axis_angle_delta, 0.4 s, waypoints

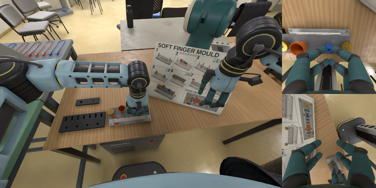R 327 -285 206, 0 0 -100, -93 37 0, 36, tips 19 -26 131, 19 26 131, -19 26 131, -19 -26 131. L 372 -27 91, 1 3 -100, 0 -100 -3, 9, tips 18 12 130, 19 -13 130, -19 -6 128, -19 6 128. Base. Camera 127 -12 538, 60 -8 -79, -13 -99 0

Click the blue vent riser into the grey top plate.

right position: 0.0 0.0 0.0; rotation: -0.99 -0.06 -0.12 0.1; gripper: 3.6; index: 0.0 0.0 0.0; middle: 0.0 0.0 0.0; ring: 0.0 0.0 0.0
left position: 0.0 0.0 0.2; rotation: 0.31 -0.95 -0.01 0.1; gripper: 1.7; thumb: 0.0 0.4 0.0; index: 0.0 -0.5 0.1; middle: 0.0 -0.5 0.0; ring: 0.0 0.4 0.0
base: 0.0 0.0 0.0
